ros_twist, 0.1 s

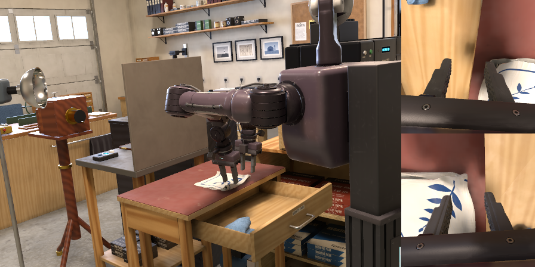R 605 -102 862, 7 6 -100, -96 -28 -8, 42. L 524 49 865, 5 -18 -98, 96 28 0, 42. Base. Camera -782 956 1372, 84 -51 -19, -53 -84 -8

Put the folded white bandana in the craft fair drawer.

right_twist: {linear: {x: 0.038, y: 0.011, z: -0.011}, angular: {x: -0.01, y: 0.26, z: 0.01}}
right_gripper: {position: 0.042}
left_twist: {linear: {x: 0.160, y: -0.070, z: -0.022}, angular: {x: -0.12, y: -0.04, z: 0.00}}
left_gripper: {position: 0.042}
cmd_vel: {linear: {x: 0.000, y: 0.000}, angular: {z: 0.00}}
